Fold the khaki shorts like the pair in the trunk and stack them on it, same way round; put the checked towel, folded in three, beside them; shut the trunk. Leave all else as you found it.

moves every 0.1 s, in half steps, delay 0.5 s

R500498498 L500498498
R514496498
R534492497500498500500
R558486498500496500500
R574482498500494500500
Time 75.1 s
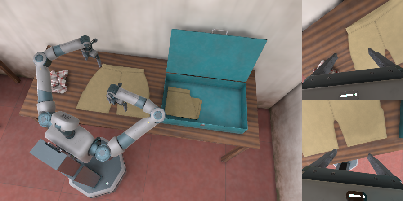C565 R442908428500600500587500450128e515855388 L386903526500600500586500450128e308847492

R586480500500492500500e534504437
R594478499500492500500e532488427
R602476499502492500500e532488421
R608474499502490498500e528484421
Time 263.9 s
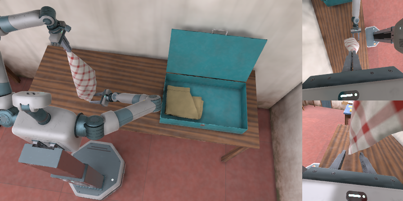C565 R386919450416550520523500597054e509842403 L384779463508600499482500402004e296728446

R498492496
hold
hold
hold
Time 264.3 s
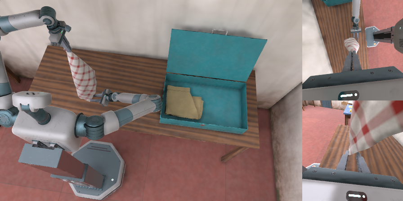C565 R386917450416550520523500597020e509841404 L384779463508600499482500402004e296728446

R496496498500500500494
hold
hold
hold
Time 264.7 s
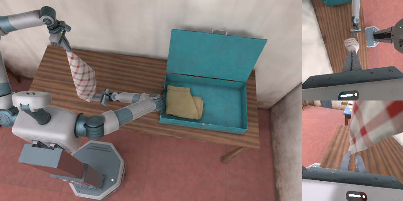C565 R386916450415550520523500597020e509840404 L384779463508600499482500402004e296728446

R498498498500500498495
hold
R498498498500500500497
hold
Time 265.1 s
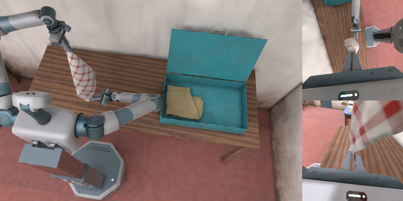C565 R386916450415550520523500597014e509840404 L384779463508600499482500402004e296728446

R498500496500500500506
hold
hold
hold
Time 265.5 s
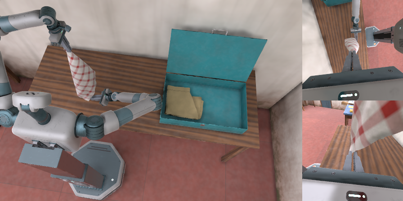C565 R386916450416550520523500597002e509839405 L384779463508600499482500402004e296728446

hold
R498498498500500500495
hold
R498498498
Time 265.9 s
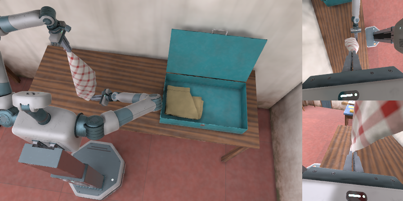C565 R386916450416550520523500597006e509840404 L384779462508600499482500402004e296728446

hold
hold
hold
hold
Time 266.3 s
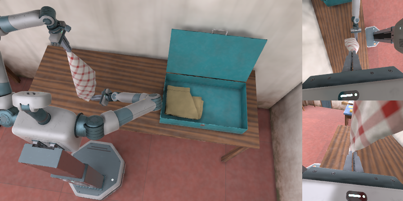C565 R386916450416550520523500597002e509840404 L384779463508600499482500402004e296728446

hold
hold
hold
hold
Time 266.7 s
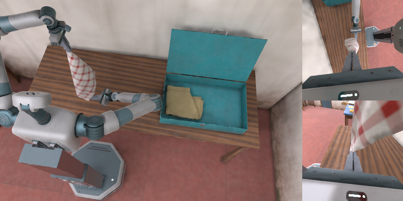C565 R386916450416550520523500597002e509840404 L384779463508600499482500402004e296728446

hold
hold
hold
hold
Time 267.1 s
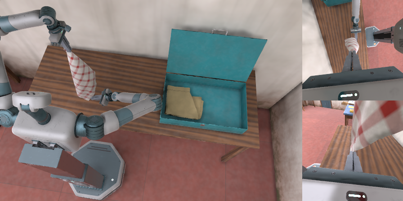C565 R386916450416550520523500597002e509840404 L384779463508600499482500402004e296728446

hold
R508494500500500498500 L490498502
R518492504 L482498508500500498500
R528488507500500496500e514480494 L476498515
R530488509500500494500e514482492 L472500517498498496500
R534484509500500494500e516476492 L470500519
R538486509500500494500e518480486 L466502519
R540482513500500494500 L467502521500500498500
R544480513498498494500 L467504521
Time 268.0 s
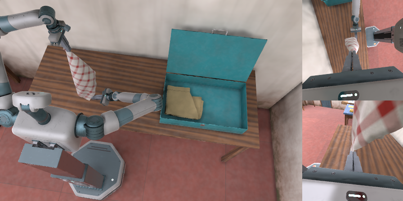C565 R389916451416551520523500597002e510839403 L382779464509600499482500402004e294729446

R546478513498498494500 L465504523500500496500
R546476513498498494500 L463506523
R548476515498500492500 L461506525500498496500e468516503
R548474515498500492500 L461508525
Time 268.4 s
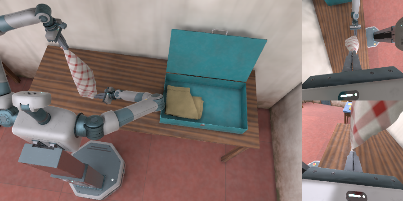C565 R395913453418553520523499597002e513834401 L377779467510599498483500401004e290731447

R550472517500500492500 L461508527500498496500
R553470519500498492500 L461510527
R553468519498498492500 L461512529500500496500
R555466521498498492500e514464492 L461516529500498496500
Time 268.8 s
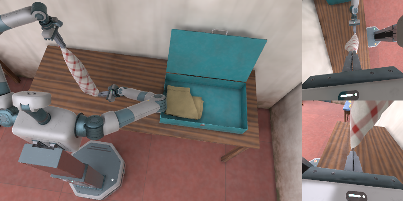C565 R403910455420556518522500597002e517830398 L372781472512599498483500401004e284734448

R553462521498500492500e514462492 L461516529
R555462521498500492500e512462494 L461518529500498496500
R555460519498500490500e512466492 L461518529
R555458521498498490500e510468494 L461520529500500496500
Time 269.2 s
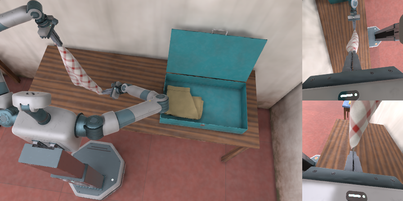C565 R412906459422560518522499598002e520826395 L366782476514599498484500401004e279737448

R555456521498498490500e510470492 L463522531500500496500
R553454523498498492500e508466496 L463524531500498496500
R553452525498500492500e506468498 L463526531500498496500
R551450525500500490500 L463526529500498496500
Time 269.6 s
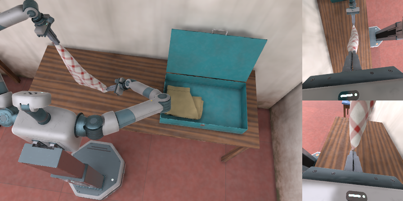C565 R421900462425564517522500598002e522819393 L360786482516599497485500401004e273740449

R553450525498500490500 L465526529500498496500
R551448525498498490500 L467528529500498496500
R549448525498498490500 L469530529500500496500
R549446527498498490500 L469532531500500496500e480526505
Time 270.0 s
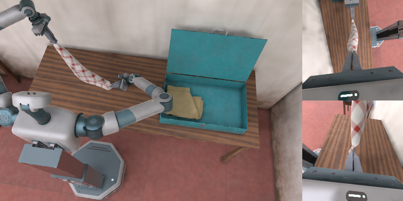C565 R430893466428568516521500598002e524813392 L354790487519598497485500401004e268745450

R547446525498498490500 L471532531500500496500
R547444525498500490500 L471534529500498496500
R543442525498500490500 L473534527500498496500
R543444525498500490500 L473534527500498494500
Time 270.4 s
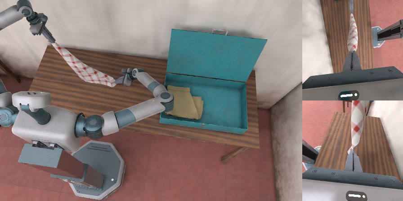C565 R439885471432572515521500598002e525808391 L348795492521598497486500401004e264750450

R541442525498498492500e494468516 L475534527
R541442525498498492500 L477536529500498496500
R537442525500498492500 L479536527500498496500
R537442525498498490500 L481538525
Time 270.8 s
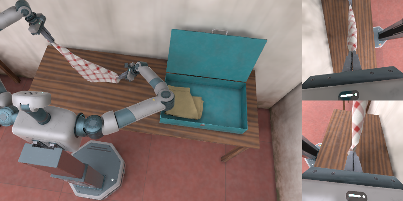C565 R447876476436575514520500598002e526804391 L344800498523597497486500401004e261754451

R535442525498500490500 L481536525500498496500
R533442525498500490500 L483536522502500496500e496522508
R531442525500500492500 L485536522502500496500e496522508
R529442525500498492500 L487536522500500496500e498522508
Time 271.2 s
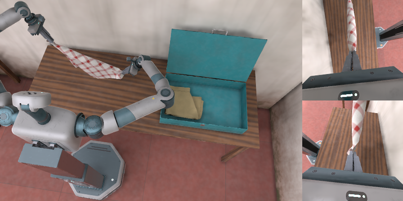C565 R454867480439578512519500598002e525798393 L340807503526597497487500401004e258759452

R527444523500498492500 L489536520500498496500
R525444523498500492500 L489536520500498496500
R523446521498500492500 L491534520
R521448521498500492500 L492534518500500496500
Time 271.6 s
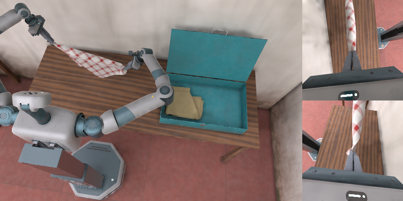C565 R460857485443582511519500598002e524794396 L338813507528596497488500401004e256763452

R519450520500500492500e481468529 L492532518
R519450520500500492500 L494532516500498496500
R517452520500500492500 L494530514
R514454518498498494500 L496528514
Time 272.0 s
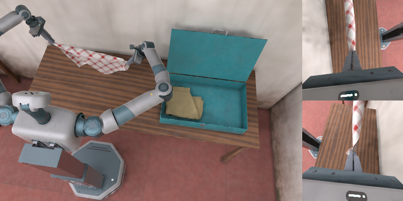C565 R464848489447584510519500598002e521790399 L336819511530595497488500401004e255767453

R512456516498498494500 L496528512500500498500
R510458516 L498528512500500498500
R510462514500500494500 L498524510e510512510
R506466512 L500520508e510508508
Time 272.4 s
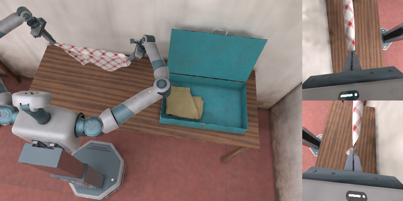C565 R467841493450586510519499598002e519784402 L335825514532595496489500401004e255771454

R504476508 L500514504e508506506
L498506502e508506506
Le506504504
L498498498
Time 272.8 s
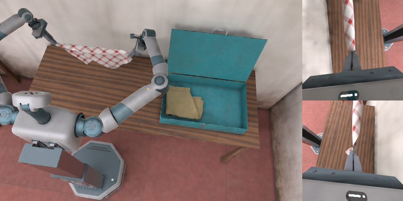C565 R469834496453588509518500598002e516781406 L335830517533594496489500401004e255774455

hold
hold
hold
hold
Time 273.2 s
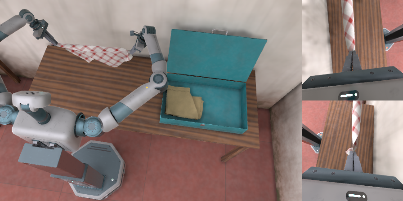C565 R470831498454588509518500598002e515780407 L335832518534594496489500401004e256774456

hold
hold
hold
hold
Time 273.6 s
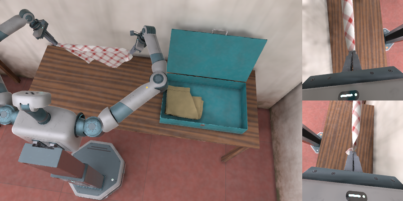C565 R470831498454588509518500598002e515780407 L335832517534594496489500401004e256774456

hold
hold
hold
R500506496e494508508 L498506498e506510504
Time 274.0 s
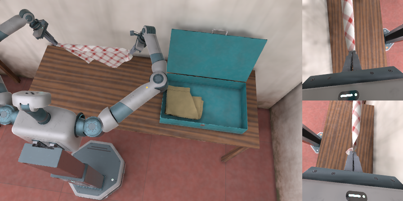C565 R470831498454588509518500598002e515780407 L335832517534594496489500401004e256774456

R500518496e494520508 L498520498e506524504
R500534496e494536508 L498536498e506540504
R498548498e494550510 L498550498e504552504
R498558498e494558510 L498560498e504558504
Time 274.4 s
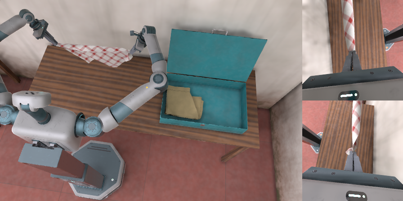C565 R470831498454588509518500598002e515780407 L335831517534594496489500401004e256774456

R498562498e494560510 L498562498e504560504
R500558496e494560508 L498558496e504560504
R500552496e494558508 L498552496e506558504
R500554496e494560508 L498554496e506560504
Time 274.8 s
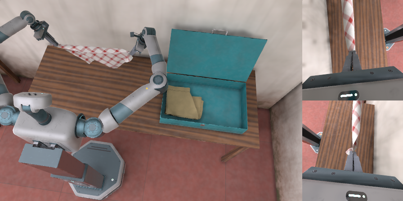C565 R470836498454588509518500598002e515784407 L335837517534594496489500401004e256779456

R498554498e494560510 L498554498e506560504
R498554498e494558510 L498556498e506560504
R498552498e494556510 L500554498e506558504
R500550498e494556508 L500552498e506556504
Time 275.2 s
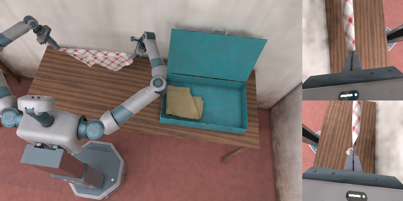C565 R470847498454588509518500598002e515794407 L335847517534594496489500401004e255788456

R500550496e494556508 L498550496e506556504
R500552496e494558508 L498552498e506558504
R500554496e494558508 L498552498e506558504
R500552498e494556508 L498552498e506558504
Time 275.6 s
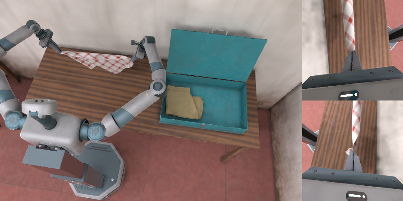C565 R470856498454588509518500598002e515803407 L335856518534594496489500401004e255798456

R500542498e492552510 L498542498e506552504
R498528498e492540510 L498530498e506540502
Le506522502
hold
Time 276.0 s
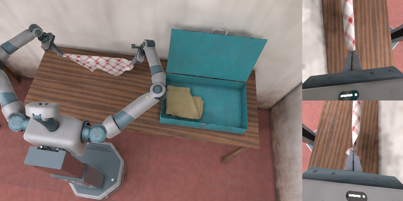C565 R470865498454588509518500598002e515812407 L335865517534594497489500401004e256807456

L498500496500500500500
R500500496
hold
hold
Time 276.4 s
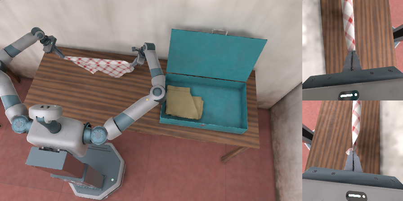C565 R470871498454588509518500598002e515819407 L335871518534594497489500401004e256814456

hold
hold
R500502508500500498500 L500502508
R502508518498500496500 L503506520
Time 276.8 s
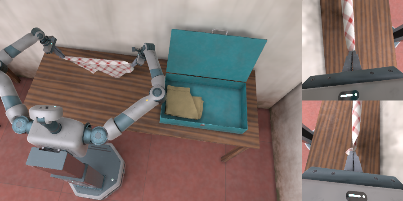C565 R470871498454588509518500598002e515819407 L335871517534594496489500401004e256814456

R503514526498500494500 L505512526500500502500
R505518526498500494500 L505516526500500504500
R503518520500500492500 L505518520
R504518512500500492500 L502520514502500504500
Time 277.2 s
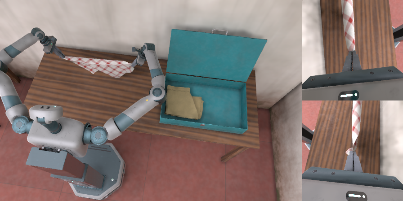C565 R470871498454588509518500598002e515819407 L335871518534594496489500401004e256814456

R502520506500500492500 L502520506
R502522502 L500522504502500504500
R500526498500500496500 L498524498
R500528494 L498526494
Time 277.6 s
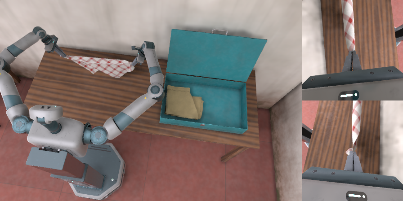C565 R471874502456590507518501598002e511820412 L336874522533594496489500401004e260815458

R498530486 L498530486e496510500
R495530480 L495532480
R495532474e510512492 L495534474
R495536470e512510488 L493536470
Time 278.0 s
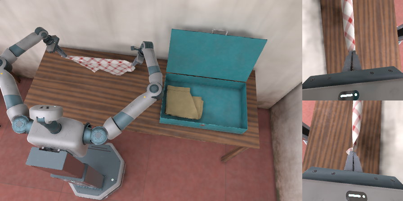C565 R471878503460591507518500598002e511821413 L337878524531595497489500401004e261817460

R495538466e516514482 L493540466
R493540460 L491542462
R493542452 L493542454
R491544446 L491544446
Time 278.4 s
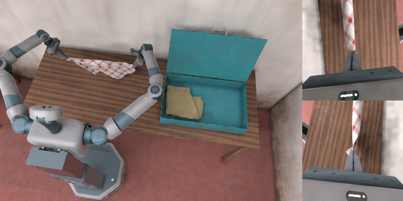C565 R471883501460591507518500598002e513823411 L336883521531595497489500401004e259818459

R490544440 L490546440
R488548436 L488548436e465518481
R488550434 L488550434e467516481
R488550432 L488550434
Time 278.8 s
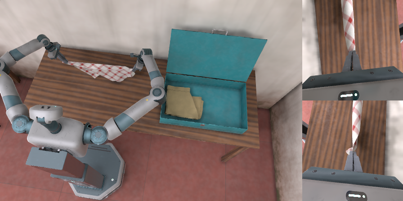C565 R470890495460592507518500598002e516825407 L335890516531595497489500401004e254821457

R490552432e521518461 L488552432
R488554432 L488554432
R490556430 L488558430
R488558430 L486560430
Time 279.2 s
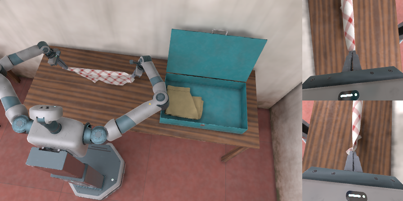C565 R468899486460592508518500598002e521829399 L334898506531595497489501401004e248824453

R488558430 L488558430
R488560428 L486560428
R488560428 L488560430e480524485
R488558430 L488558432
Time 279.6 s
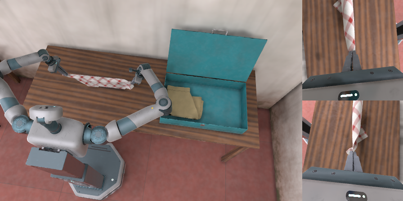C565 R467908475460592507518500598002e525832391 L332908495530595497489500401004e242828449

R488554434 L488556434
R490554436 L488556436
R490552438 L488554438
R490552440 L490554440
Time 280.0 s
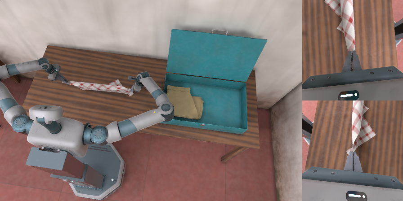C565 R465918463460592508518500598002e529836383 L331918484531595497489500401004e238833446

R490552442 L490552442
R490552444e505514478 L490552444
R490550444e503512480 L490550444e490526490
R491548446e504512482 L491550446e494524492
